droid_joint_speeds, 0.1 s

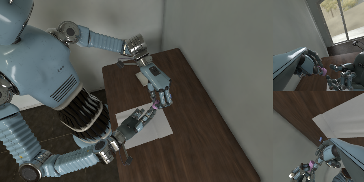R joints 40 32 -32 95 -77 41 -47, 559 94 944, 30 74 61, 2 63 -78, 37, tips 16 62 127, 26 115 127, 7 116 127, -9 63 70, -21 60 63. L joints 41 44 -5 120 51 -81 32, 574 127 992, 1 -27 -96, -95 29 -9, 7, tips 16 -74 126, 25 -97 126, 6 -98 126, -9 -64 58, -22 -62 51. Torso joints 328. Camera 682 -129 1523, -34 42 -84, 86 51 -9

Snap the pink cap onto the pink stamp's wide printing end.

[-0.19, 0.04, 0.13, -0.07, 0.19, 0.14, -0.33, 0.65, 0.000, 0.000, 0.000, 0.000, 0.000, 0.000, 0.000, 0.000, 0.000, 0.001, 0.001, 0.017, 0.000, 0.000, 0.000, -0.34, 0.10, -0.10, -0.02, -0.31, 0.26, -0.28, 1.00, 0.000, 0.000, 0.000, 0.000, 0.000, 0.000, 0.000, 0.000, 0.000, 0.000, 0.000, 0.000, 0.000, 0.000, 0.000, 0.000]
